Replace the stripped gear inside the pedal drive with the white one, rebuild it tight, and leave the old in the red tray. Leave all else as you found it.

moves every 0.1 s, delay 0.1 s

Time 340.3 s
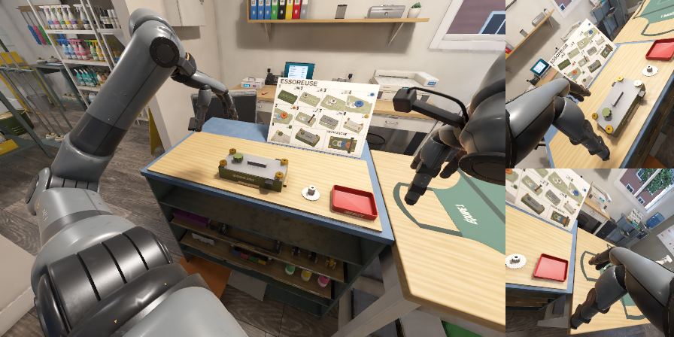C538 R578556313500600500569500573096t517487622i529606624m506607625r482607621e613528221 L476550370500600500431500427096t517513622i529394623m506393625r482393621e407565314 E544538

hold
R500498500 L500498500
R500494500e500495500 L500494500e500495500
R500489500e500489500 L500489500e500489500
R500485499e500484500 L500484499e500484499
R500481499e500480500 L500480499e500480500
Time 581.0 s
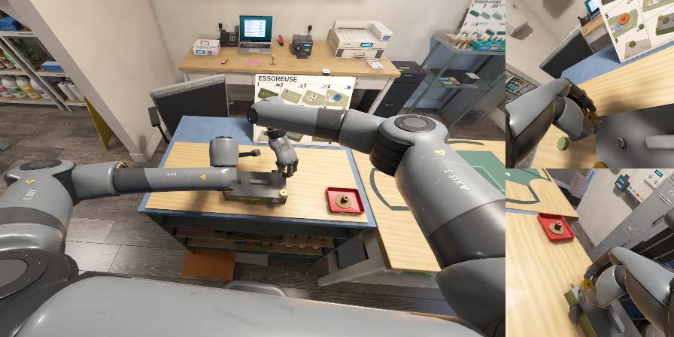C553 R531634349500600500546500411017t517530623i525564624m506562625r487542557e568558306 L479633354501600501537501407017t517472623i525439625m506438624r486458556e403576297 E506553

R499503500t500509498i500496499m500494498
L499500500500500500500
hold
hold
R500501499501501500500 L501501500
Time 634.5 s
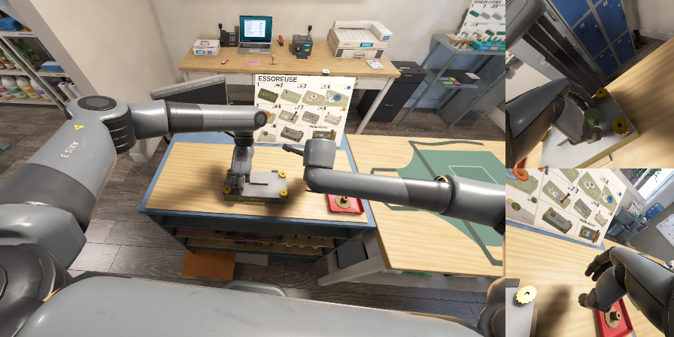C553 R554632348499600500560501580036t517521623i526573624m506573624r487540566e614566277 L489637343500600500506500600046t517485624i526422625m506422625r487460566e432555317 E506553

L491471500e489482499
L479470501e480482495
L464478503e473484492
L452489504e469487488
L447496504
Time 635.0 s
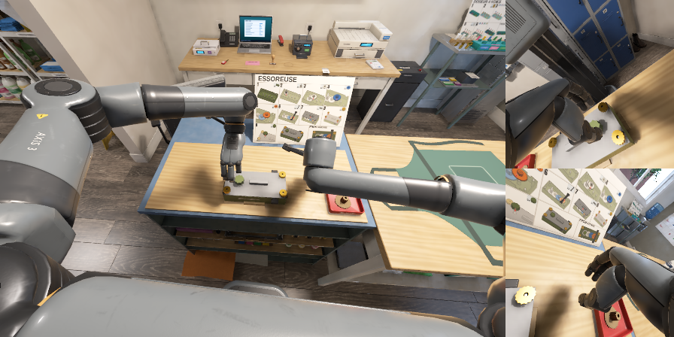C553 R554632348499600500560501580036t517521623i526573624m506573624r487540566e614566277 L480623344500600501506499600046t517485624i526422625m506422625r487460566e422546315 E506553

L448499505
L458500504
L471500502
L487500501
R501500500 L497500501
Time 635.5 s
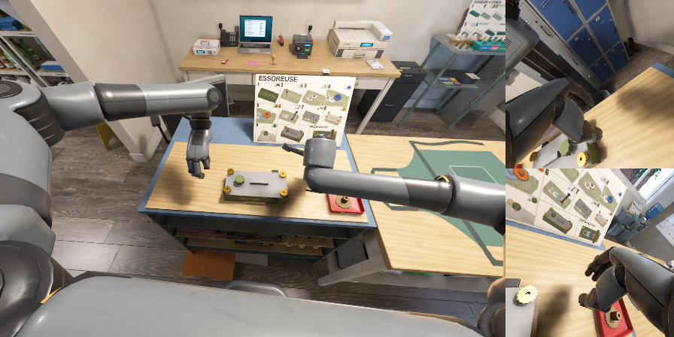C553 R554632348499600500560500580036t517521623i526573624m506573624r487540566e614566277 L456622346501600501506499600046t517485624i526422625m506422625r487460566e409544308 E506553

hold
R501500500
hold
R499500500 L499500499
hold
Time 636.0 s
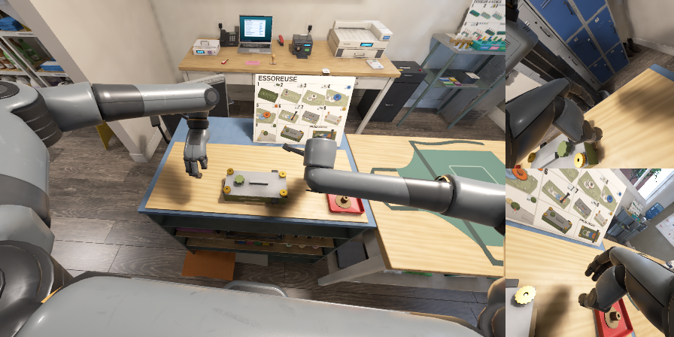C553 R554632348499600500560500580036t517521623i526573624m506573624r487540566e614566277 L455622346500600501506499600046t517485624i526422625m506422625r487460566e408544308 E506553

hold
hold
hold
hold
hold
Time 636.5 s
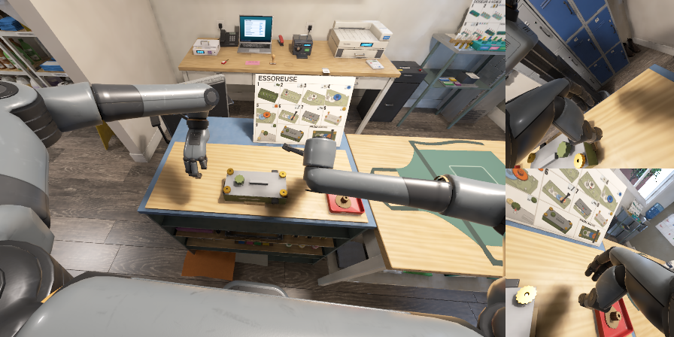C553 R554632348499600500560500580036t517521623i526573624m506573624r487540566e614566277 L454622346500600501506499600046t517485624i526422625m506422625r487460566e408544307 E506553

hold
hold
hold
